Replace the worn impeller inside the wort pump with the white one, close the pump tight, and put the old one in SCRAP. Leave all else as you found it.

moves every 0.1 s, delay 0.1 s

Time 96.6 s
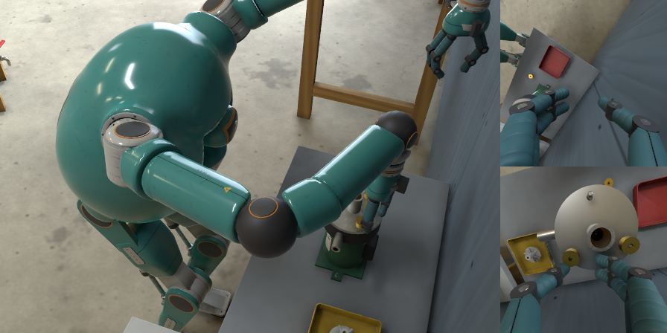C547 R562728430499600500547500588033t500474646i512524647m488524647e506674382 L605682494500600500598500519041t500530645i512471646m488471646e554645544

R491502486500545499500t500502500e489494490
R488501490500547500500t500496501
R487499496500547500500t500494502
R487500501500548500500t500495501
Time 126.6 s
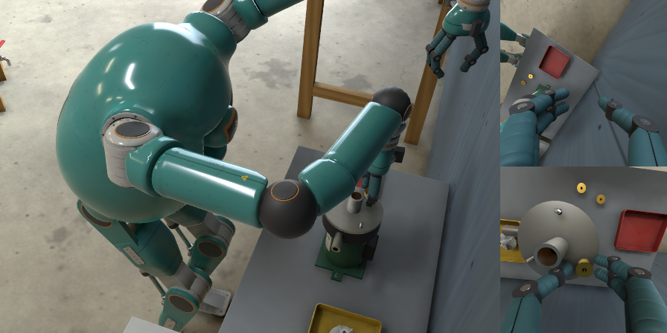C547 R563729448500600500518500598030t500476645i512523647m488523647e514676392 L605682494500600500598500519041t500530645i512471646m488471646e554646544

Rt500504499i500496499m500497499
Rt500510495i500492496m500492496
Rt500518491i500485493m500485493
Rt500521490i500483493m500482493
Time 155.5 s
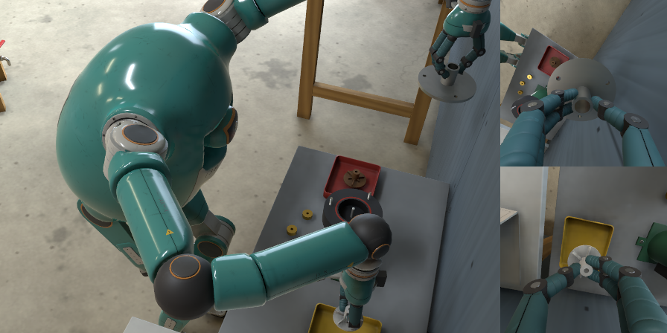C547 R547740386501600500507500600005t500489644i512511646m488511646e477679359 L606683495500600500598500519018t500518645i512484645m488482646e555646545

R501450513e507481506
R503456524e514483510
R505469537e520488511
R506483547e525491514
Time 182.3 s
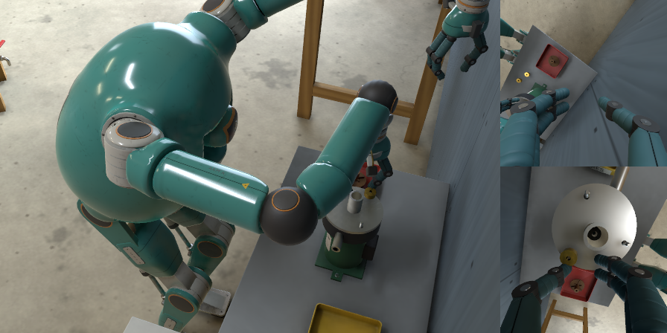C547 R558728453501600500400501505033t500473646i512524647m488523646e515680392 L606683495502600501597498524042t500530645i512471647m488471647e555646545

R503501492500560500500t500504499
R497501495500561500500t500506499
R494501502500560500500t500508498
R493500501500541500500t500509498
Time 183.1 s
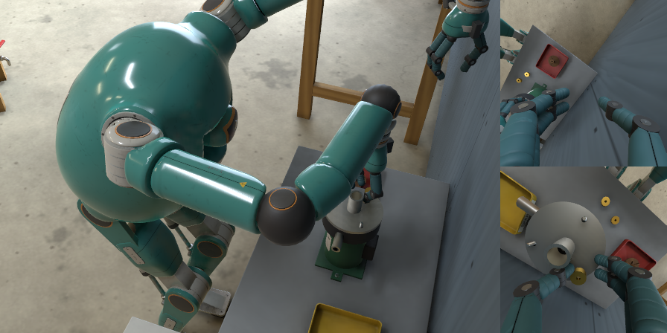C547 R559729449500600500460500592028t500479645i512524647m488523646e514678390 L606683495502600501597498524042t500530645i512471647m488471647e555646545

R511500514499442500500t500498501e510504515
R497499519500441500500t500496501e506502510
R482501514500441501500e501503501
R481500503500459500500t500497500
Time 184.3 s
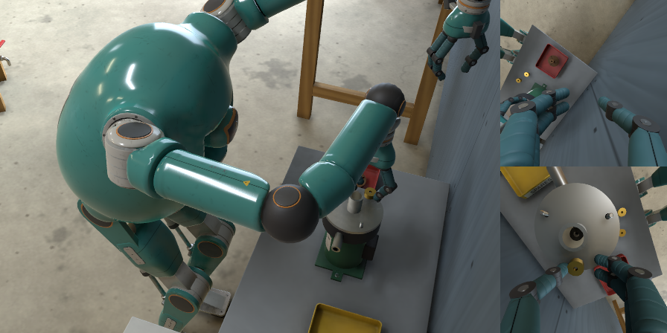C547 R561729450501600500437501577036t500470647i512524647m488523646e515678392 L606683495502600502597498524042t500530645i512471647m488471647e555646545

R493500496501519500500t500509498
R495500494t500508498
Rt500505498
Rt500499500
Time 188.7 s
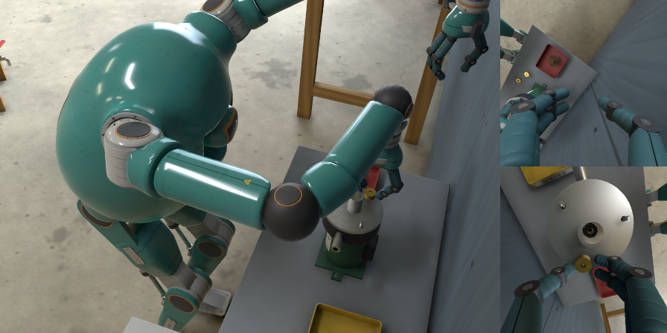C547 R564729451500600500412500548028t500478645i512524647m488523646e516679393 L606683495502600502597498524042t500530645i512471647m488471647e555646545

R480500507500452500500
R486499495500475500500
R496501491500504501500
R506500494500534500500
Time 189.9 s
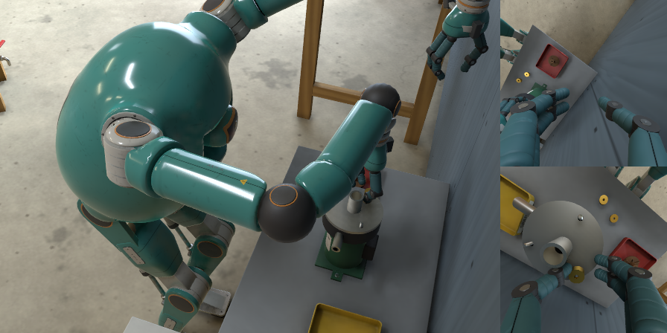C547 R558729450501600499468501595031t500476645i512524647m488523646e514677391 L606683495502600501597498524042t500530645i512471647m488471647e555646545

R517500494500451501500t500504499
R514501508500443501500t500501500
R504500518499441500500t500498501e508500513
R488499517499442500500t500496501e503498505
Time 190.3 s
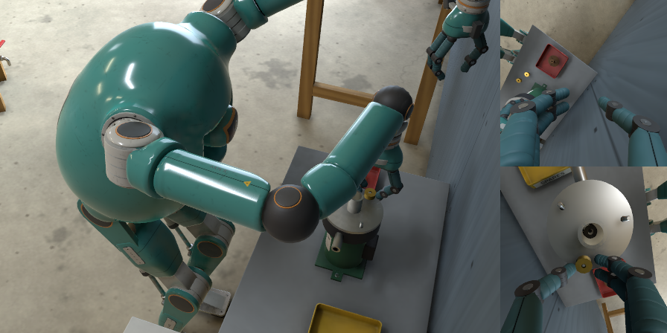C547 R564729450500600500413500550026t500480644i512524647m488523646e515680393 L606683495502600502597498524042t500530645i512471647m488471647e555646545

R480499508500451500500t500496501e497501495
R485500496500473500500
R495501491500501500500
R505501494500531500500t500499500
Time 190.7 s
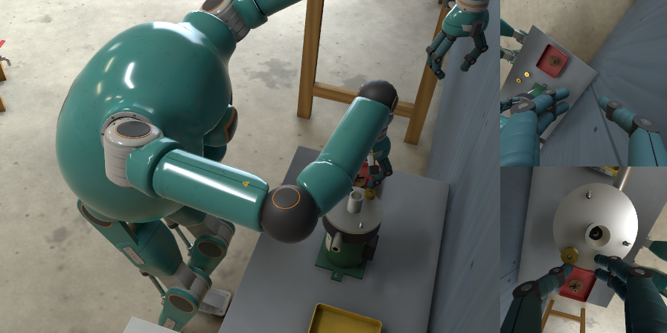C547 R558729453501600500400501496031t500475645i512524647m488523646e515679392 L606682495502600501597498524042t500530645i512471647m488471647e555646546

R509501494500552500500
R506501491500560500500t500501500e499495499
R500501491500561501500e498493498
R495501498500561501500t500507499e499494500
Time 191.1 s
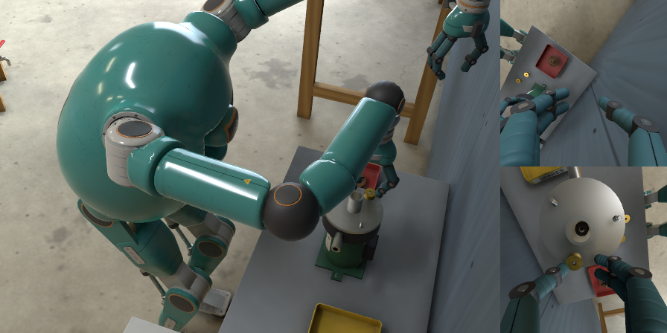C547 R561729451501600500423501563037t500470646i512524647m488523646e515679393 L606683495502600501597498524042t500530645i512471647m488471647e555646546

R494500502500552500500t500508498
R492500499500529500500t500509498
R494500493501503500500t500509498
R501501489501477500500t500507499
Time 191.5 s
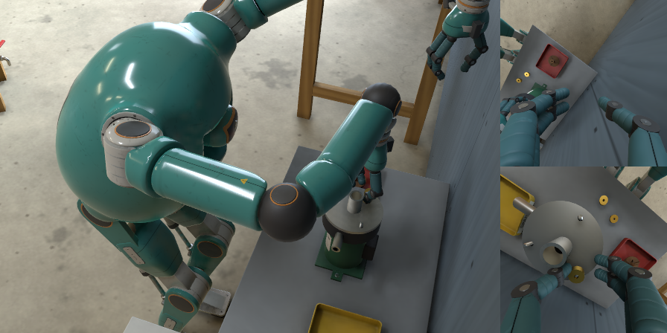C547 R558729450500600499469501595031t500476645i512524647m488523646e514677391 L606683495502600501597498524042t500530645i512471647m488471647e555646545

R508502489500461501500t500501500
R511502494499455501500t500497501
R511500501499454500500t500496501e504501506
R507500506500453500500e505501507
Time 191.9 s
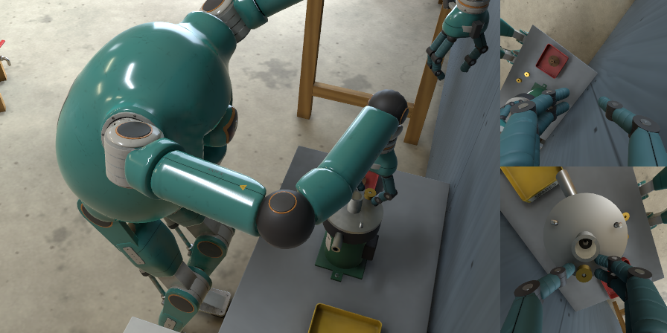C547 R562729447500600500422500563029t500478645i512524647m488523646e513679390 L606683495502600502597498524042t500530645i512471647m488471647e555646545

R504500508500461500500e505501507
R501500505500478500500
hold
hold
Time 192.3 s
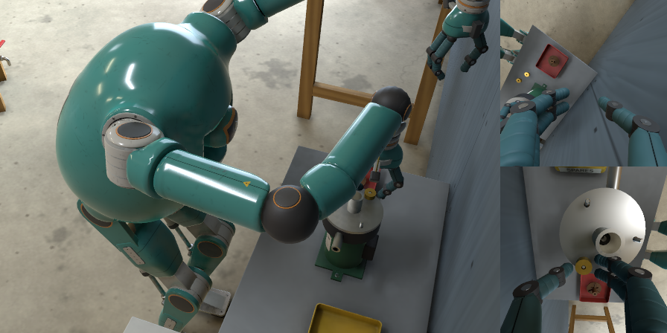C547 R563729449500600500403500522031t500476646i512524647m488523646e515679392 L606683495502600501597498524042t500530645i512471647m488471647e555646545

hold
R501501500t500505500i500494500m500496500
R502501500500501500500
Rt500505500i500494500m500496500
R500500499500500500500t500505500i500494500m500496500
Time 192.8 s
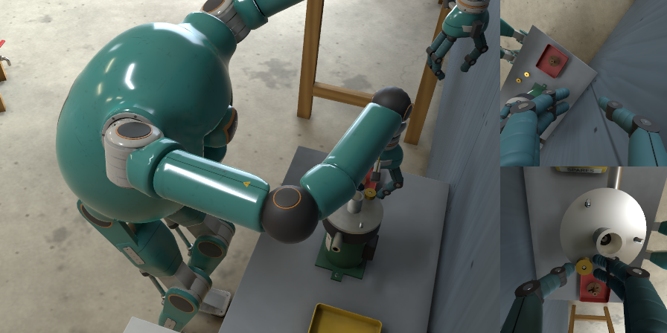C547 R563730449500600500403500523024t500479646i512520647m488521646e515680392 L606683495502600501597498524042t500530645i512471647m488471647e555646545

Rt500505500i500497499m500496500
R500500500t500501500i500499499m500496500
Rt500500499m500496500
R500500500500502500500m500495500
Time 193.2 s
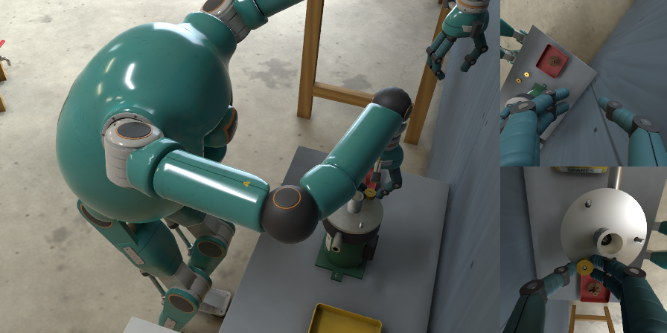C547 R563730449500600500403500523018t500482646i512518647m488517646e515680392 L606683495502600501597498524042t500530645i512471647m488471647e555646545

R500500500500510500500t500507498i500495499m500496499
R500500499500519500500t500521491i500484494m500487494
R501500499500524500500t500528486i500480491m500481491
R500500499500525500500t500526487
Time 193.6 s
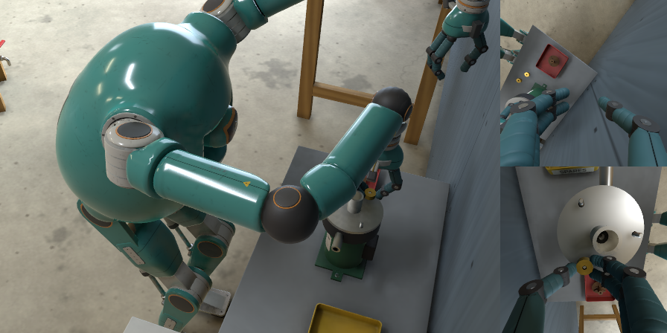C547 R563730449500600500407500537015t500483645i512517647m488514646e515680392 L606683495502600501597498524042t500530645i512471647m488471647e555646545

R499499499500525500500t500527485i500477489m500482491
R499499499500525499500t500530482i500474488m500480490e499496499
R499499499500525499500t500533480i500472487m500478489
R499499499500525500500i500472486
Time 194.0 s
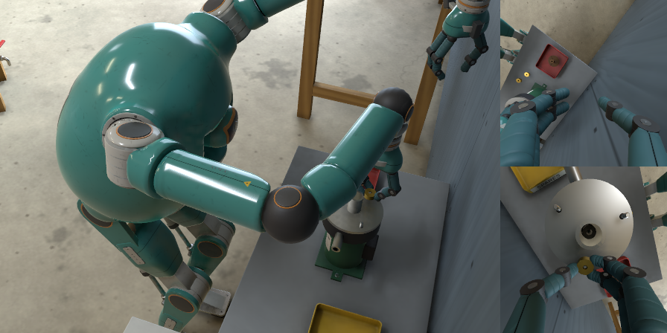C547 R564730449500600500427500569012t500485645i512517646m488512645e515679392 L606683495502600501597498524042t500530645i512471647m488471647e555646545

R498499499500525500500m500480490
R498499499500525500500
R498499499500525500500e498494499
R498499499500525500500
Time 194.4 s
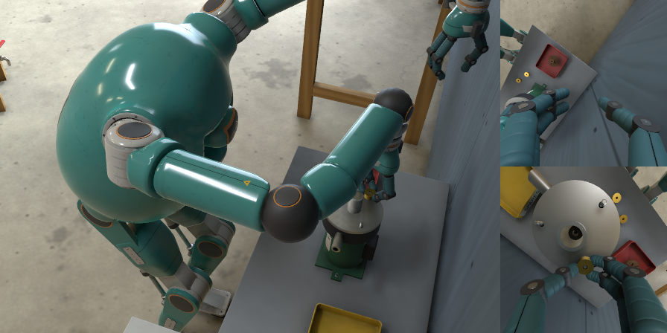C547 R564730448500600500458500591011t500485644i512517646m488510645e515679392 L606683495502600501597498524042t500530645i512471647m488471647e555646545

R498499499500525499500
R498499499500525500500
R498499500500525500500
R498499500500523500500
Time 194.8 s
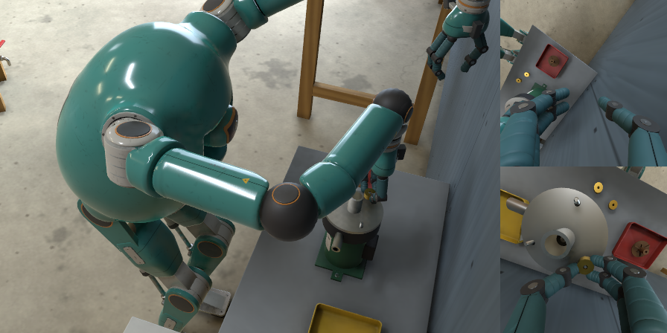C547 R564730448500600500494500600011t500486644i512517646m488510645e515677392 L606683495502600502597498524042t500530645i512471647m488471647e555646545

R498499500500514500500
R498499501500505500500
hold
hold
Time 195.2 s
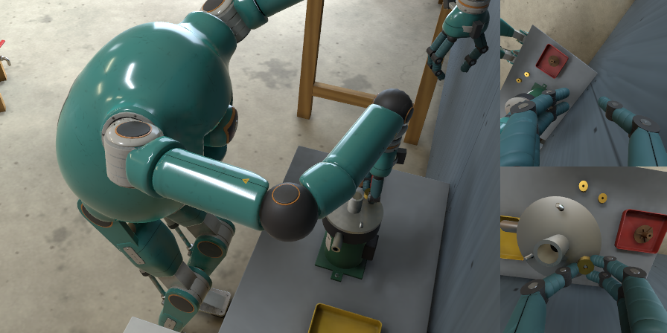C547 R564730448500600500516500599011t500486644i512517646m488510645e515677392 L606683495502600502597498524042t500530645i512471647m488471647e555646545

R500500500
hold
Ri500470486
hold
R499499500t500520490i500481492m500488495
R499499501500501500500t500504499i500496499m500498499
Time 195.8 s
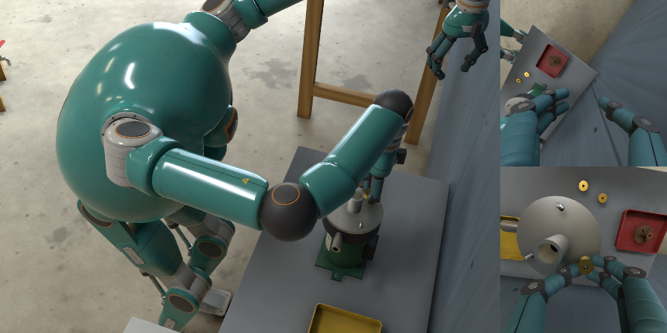C547 R564730448500600500515500599011t500486644i512517646m488510645e515678392 L606683495502600501597498524042t500530645i512471647m488471647e555646545

R498499501t500499500i500501500m500501500
Rt500498500i500502500m500502500
Rt500498500i500503500m500503500
Rt500496500i500505500m500507500
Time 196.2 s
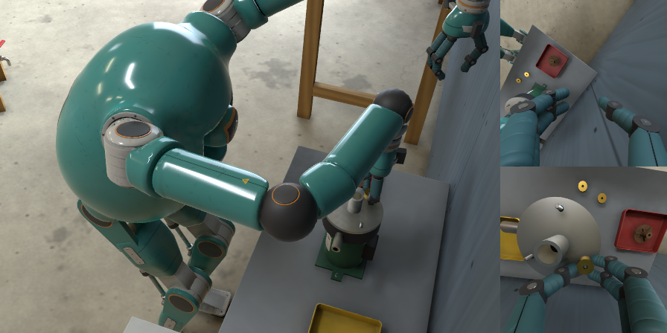C547 R564730448500600500516500599016t500483645i512519647m488513645e515677392 L606683495502600501597498524042t500530645i512471647m488471647e555646545

R499499501500492500500t500494500i500505500m500509501
R499499501500473500500i500502500m500510501
R500500501499457500500
R501501501499451500500i500499500m500502501
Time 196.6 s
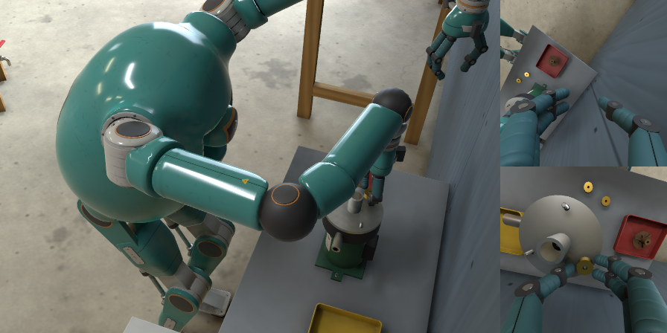C547 R563729448500600500498500600028t500477645i512524647m488521646e515678392 L606683495502600501597498524042t500530645i512471647m488471647e555646545

R501501501500450501500e501501501
R501500501500450501500
R501499501500450500500m500499500
R500500501499450500500
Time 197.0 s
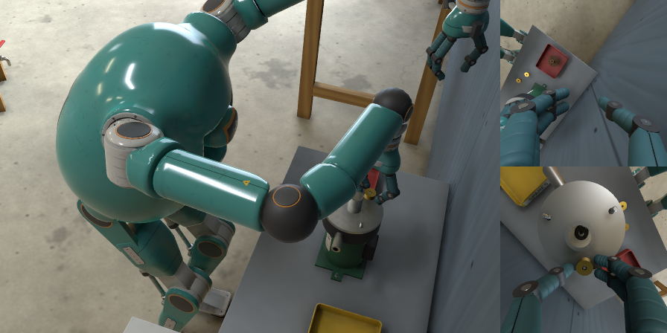C547 R563730448500600500431500572030t500476645i512523647m488523647e515679392 L606683495502600502597498524042t500530645i512471647m488471647e555646545

R499500501499458500500
R499500500500477500500
R500500500500493500500
hold
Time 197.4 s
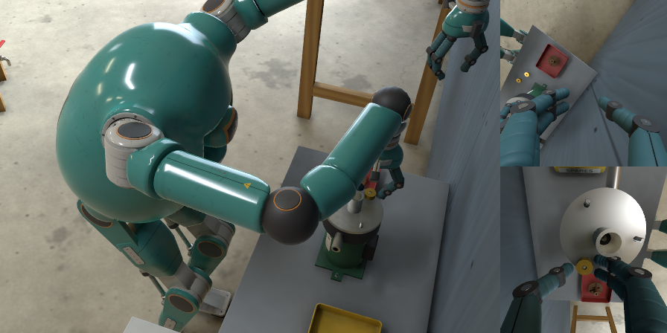C547 R563729449501600500403501523029t500476645i512523647m488523647e515681392 L606683495502600501597498524042t500530645i512471647m488471647e555646545

hold
Rt500504500i500495500m500495500
hold
Rt500504500i500495500m500495500
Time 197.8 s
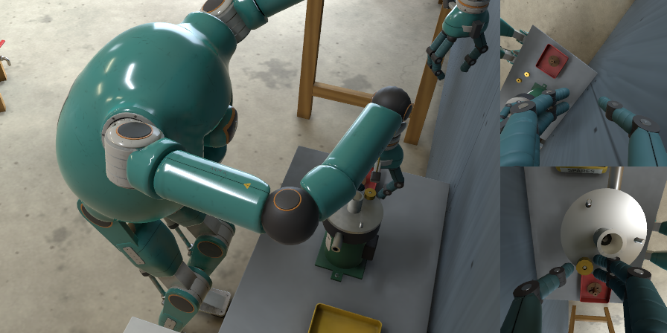C547 R563729449501600500403501523026t500478645i512521647m488521647e515681392 L606683495502600501597498524042t500530645i512471647m488471647e555646545

Rt500504500i500495500m500495500
Rt500504500i500495500m500495500
Rt500499500i500499500m500495500
Rt500501499i500498499m500499499
R500500500500502500500t500514495i500488496m500490496
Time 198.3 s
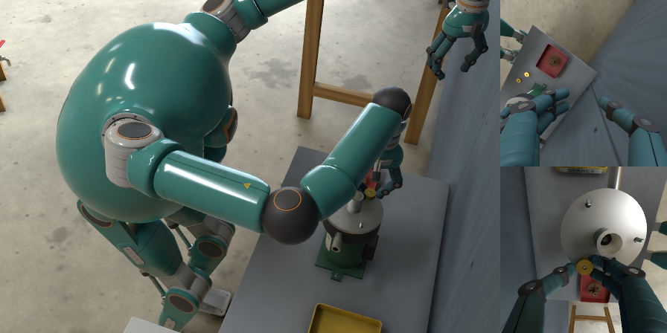C547 R563729449501600500403501523018t500481646i512517647m488516647e515681392 L606683495502600501597498524042t500530645i512471647m488471647e555646545

R501500499500510500500t500527487i500479491m500481491e499496500
R501500499500519500500
R500500499500524500500i500479491m500482492
R500500500500525500500t500524487i500478490m500481491
